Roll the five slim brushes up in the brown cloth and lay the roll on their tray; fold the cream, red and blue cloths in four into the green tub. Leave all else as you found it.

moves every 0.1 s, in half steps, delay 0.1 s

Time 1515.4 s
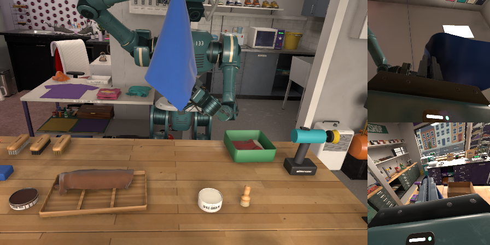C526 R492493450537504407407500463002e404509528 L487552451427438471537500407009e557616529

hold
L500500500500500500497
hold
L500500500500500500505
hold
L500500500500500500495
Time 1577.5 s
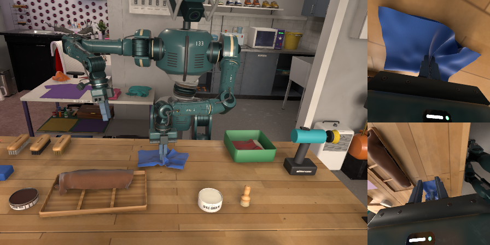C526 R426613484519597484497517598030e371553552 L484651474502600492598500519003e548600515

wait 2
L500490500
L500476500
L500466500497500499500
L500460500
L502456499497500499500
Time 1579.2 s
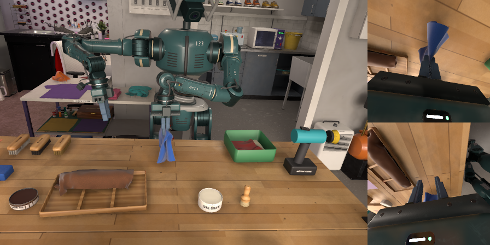C526 R426613484519597484497517598030e371553553 L486621475503599486598499518003e553587507

L513470505500502500500e522464486
L520476506e529466487
L527478508500502500500e535470489
L534480509500502500500e542468490
L540480511500502500500e547466493
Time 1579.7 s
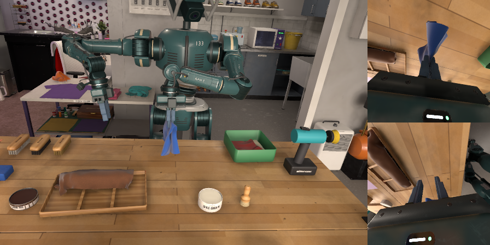C526 R426613484519597484497517598030e371553552 L492614477503599485599500516003e560578503

L547484512500504500500e553468496
L549486513e556468499
L547486512502504499500e549476502
L543488509e544482505
L536490508e539478505
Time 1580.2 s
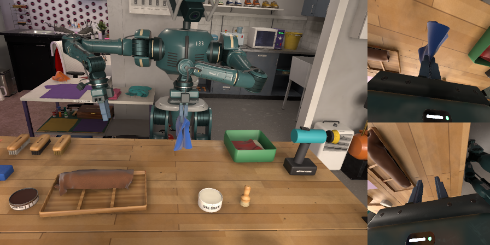C526 R426613484519597484497517598030e371553552 L504610480502599485599500513003e574569503

L527492508500502500500e530478504
L515496504
hold
hold
hold
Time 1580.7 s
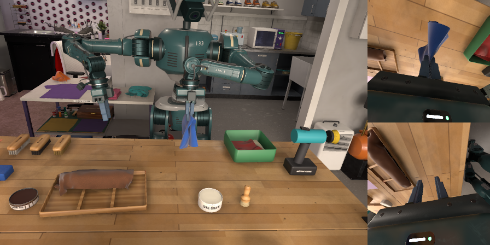C526 R426613484519597484497517598030e371552552 L509608481502599485599500512003e581566504

hold
hold
hold
hold
hold
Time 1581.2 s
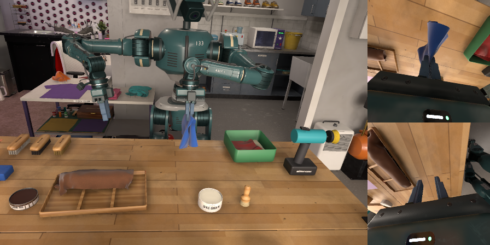C526 R426613484519597484497517598030e371552552 L509608481502599485599500512003e581566504

hold
hold
hold
hold
hold
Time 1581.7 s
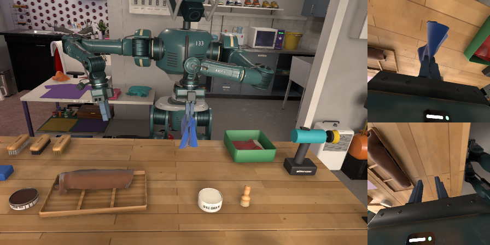C526 R426613484519597484497517598030e371552552 L509608481502599485599500512003e581566504

hold
L505514502500500504500
L509530505501500508500
L512542508501500513500
L513546510501500517500
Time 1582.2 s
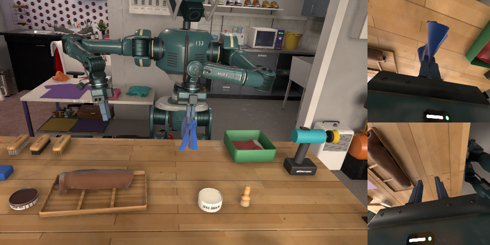C526 R426613484519597484497517598030e371552552 L510613482498599486599504512003e583568505

L515546509502500519500
L517544510502500519500
L519540509501502522500
L522534510502502523500
L525530511502502523500
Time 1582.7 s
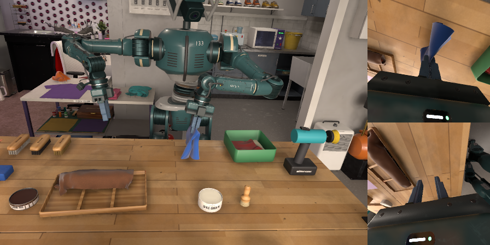C526 R426613484519597484497517598030e371552552 L515625485480597487597522512003e596578513

L526526510502500525500
L526524510500500526500
L526526510500502526500
L526526510500502526500
L526524508502502525500
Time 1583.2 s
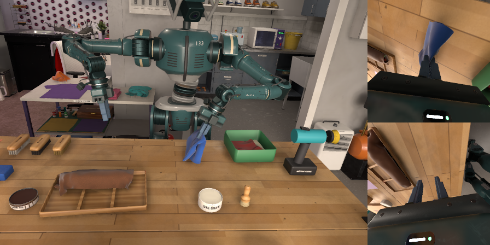C526 R426613484519597484497517598030e371552552 L522632487457590488589544511003e611584527

L526522508500502526500
L524520509500502524500
L522518510500502520500
L516514506500502515500e518498527
L510508502500500509500e510494513
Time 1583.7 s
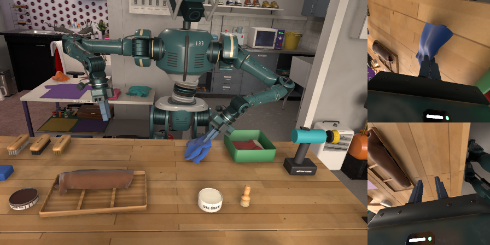C526 R426613484519597484497517598030e371552552 L529638490439579489578562510003e621586541

hold
L500500500
hold
hold
L508494503
L518488505
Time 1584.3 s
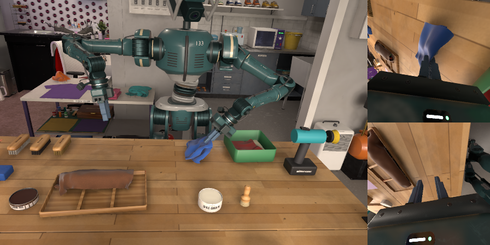C526 R426613484519597484497517598030e371552552 L530638490437577489577564509003e622585542

L525482507501500497500
L529480507
L529480507
L532482508501500497500
L532484508500500496500
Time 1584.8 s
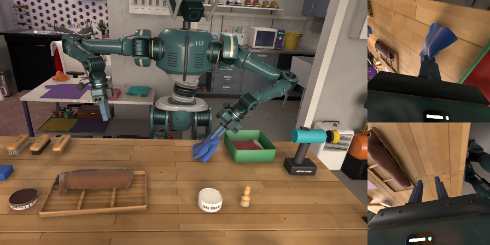C526 R426613484519597484497517598030e371552552 L537633492439578489578562510003e626580546

L531486506
L534486507501500497500
L534488509500500496500
L534490507
L533492505
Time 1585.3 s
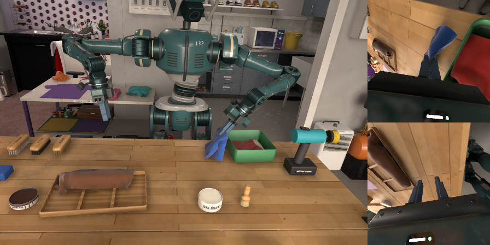C526 R426613484519597484497517598030e371552552 L546630494442580489580559510003e631575552

L535494504
L535496504
L533496505
L533498505
L534498503
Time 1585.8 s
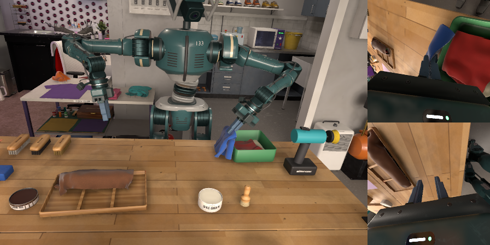C526 R426613484519597484497517598030e371552552 L556628495442581489580559510003e634571559

L534498503
L535500504
L535502504
L532504503501502502500
L532504503502502504500
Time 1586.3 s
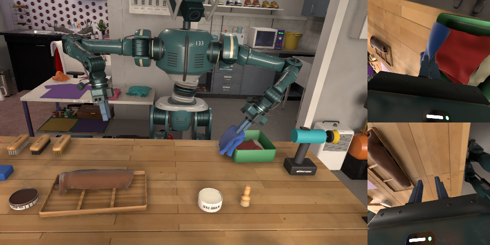C526 R426613484519597484497517598030e371552552 L565628497441580489580559510003e636567564

L535504504502502504500
L535506504502502504500
L534508503502502504500
L534508503502500504500
L532508503502500504500
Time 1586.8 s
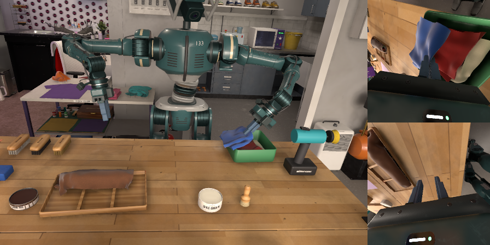C526 R426613484519597484497517598030e371552552 L574630498438578492578562509003e636564568

L526508504
L513506501
hold
L500500500
hold
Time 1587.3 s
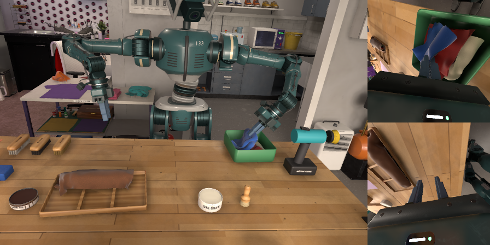C526 R426613484519597484497517598030e371552552 L579631498438578492577563510003e637563569

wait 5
L503500501
L505502502
L510504502
L512506501
L512506501
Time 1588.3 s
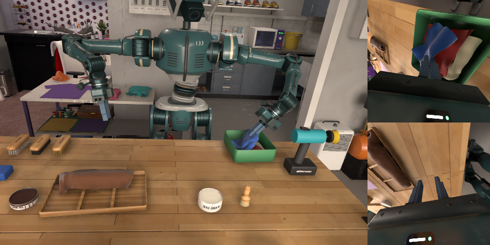C526 R426613484519597484497517598030e371552552 L580631498438578492577563510003e637563570

L510506502502502499500
L510504502
L509504500
L510504502
L510504502499500498500
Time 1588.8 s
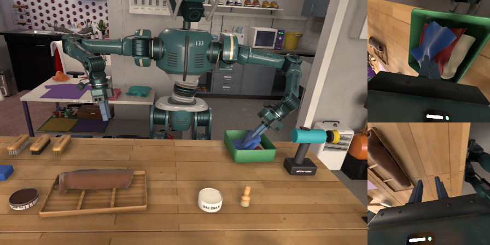C526 R426613484519597484497517598030e371552552 L583633499438578493577562510003e637563570

L512506501
L510506502
L510504502
L509506500499500498500
L510506502
